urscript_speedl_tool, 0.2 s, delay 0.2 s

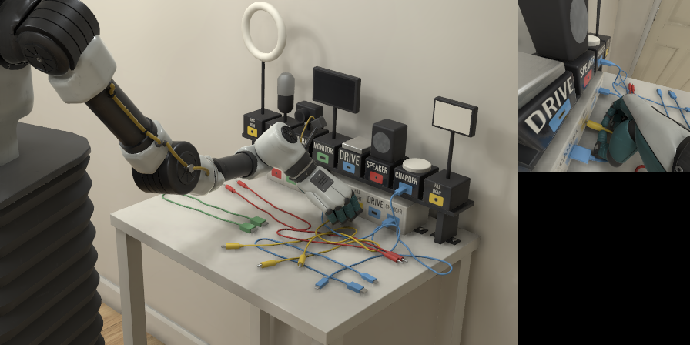R 194 796 1559, 36 88 32, 67 -1 -74, 2, tips 18 31 106, 19 53 108, 6 43 74, -10 40 66, -22 40 59. Base. Camera 809, 0 41 91, 100 -1 0

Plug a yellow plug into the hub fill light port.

speedl(in_tool([0.020, -0.001, 0.000, 0.00, 0.00, 0.00]), a=5)
rq_move(255)
set_thumb([0.003, 0.015, -0.006])
set_index([0.004, -0.014, -0.006])
set_middle([0.000, 0.001, -0.013])
set_ring([0.000, 0.000, -0.013])
set_little([0.001, 0.000, -0.006])
set_base([0.000, 0.000, 0.00])
